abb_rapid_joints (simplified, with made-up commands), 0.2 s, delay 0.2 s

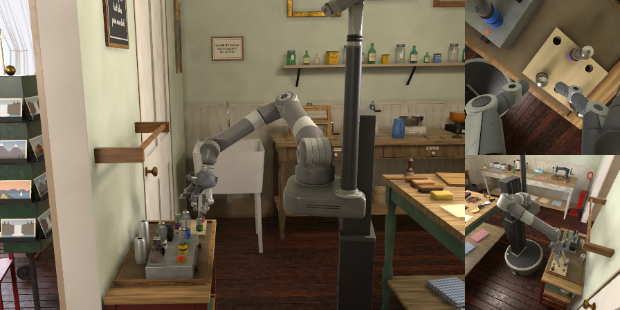R joints 74 65 65 108 -77 55 46, 573 -176 893, 16 19 -97, 74 -67 -1, 44, tips 0 -35 176, 30 125 157, 0 32 178, -30 125 157. Torso joints 810. Base. Camera 15 1673 1540, 21 -96 -20, -98 -21 -1
MoveAbsJ [74.0,64.9,65.0,108.3,-76.9,55.2,45.6], v10, fine, tool0;
g_MoveTo 44.1;
Set_thumb [0.0,-35.1,175.5];
Set_index [30.3,124.6,157.0];
Set_middle [0.0,32.2,177.5];
Set_ring [-30.3,124.6,157.0];
Set_torso [810.2];
Set_base [0.0,0.0,0.0];

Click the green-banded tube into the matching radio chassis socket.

MoveAbsJ [73.7,64.8,64.6,108.5,-77.5,54.6,46.1], v10, fine, tool0;
g_MoveTo 44.2;
Set_thumb [0.0,-35.1,175.4];
Set_index [30.3,124.2,157.5];
Set_middle [0.0,31.7,177.4];
Set_ring [-30.3,124.2,157.5];
Set_base [0.1,0.0,0.0];
